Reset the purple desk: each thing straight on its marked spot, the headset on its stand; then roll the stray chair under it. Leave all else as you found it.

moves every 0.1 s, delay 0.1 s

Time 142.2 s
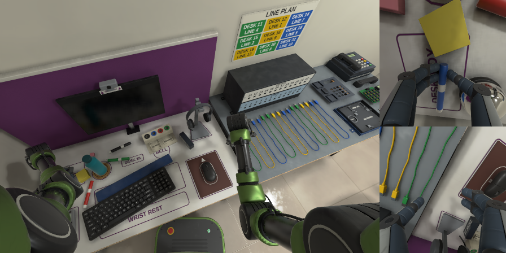C557 R560702360501600500441500419072t500455645i512544647m488544647e556656260 L343732314498599510524510404011t500515644i512487646m488487646e403640276 E500557

L507478495503499504500
L512482492505498506500
L515484491506498506500
L519486489508497507500
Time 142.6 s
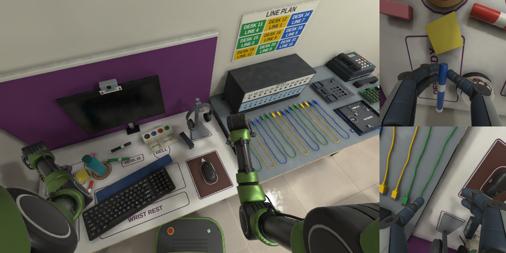C557 R560702360501600500441500419072t500455645i512544647m488544647e556656260 L345724312492599514525516404011t500515644i512487646m488487646e413648268 E500557

L523487488508496506500
L529488487509496506500
L535489487510495505500
L543491488511494505500
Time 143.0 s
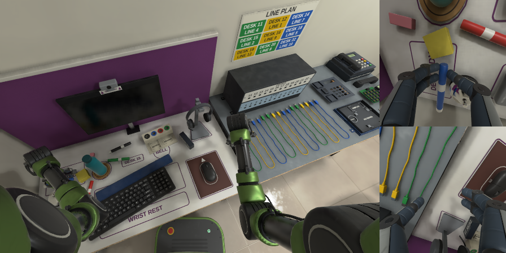C557 R560702360501600500441500419072t500455645i512544647m488544647e556656260 L353719309484596523528527408011t500515644i512487646m488487646e427655257 E500557

L549493489511493504500
L554496492510493502500
L555497496509493500500
L555499500508494498500
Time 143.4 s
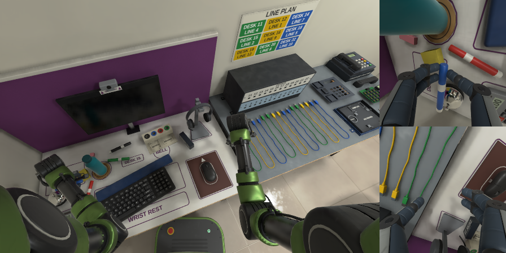C557 R560702361501600500441500419072t500455645i512544647m488544647e556656261 L367717306478592532533538414011t500515644i512487646m488487646e440658248 E500557

L555500502507494497500
L555502504505494496500t500489496i500512495
L555502504504494495500
L555503505502495495500
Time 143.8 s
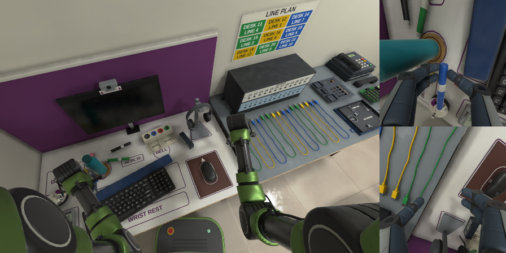C557 R560702361501600500441500419072t500455645i512544647m488544647e556656261 L389717307477590538541544420011t500515644i512487646m488487646e453657235 E500557

L555503504501495494500
L555503504500495494500
L554503503499495493500
L554503502498496493500
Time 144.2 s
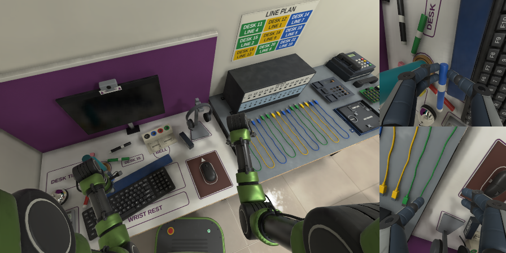C557 R560702361501600500441500419072t500455645i512544647m488544647e555656261 L408718309480591538549542424011t500515644i512487646m488487646e455656227 E500557

L555503501496496493500
L555503499495497494500
L554503497495497494500
L554503494494497494500
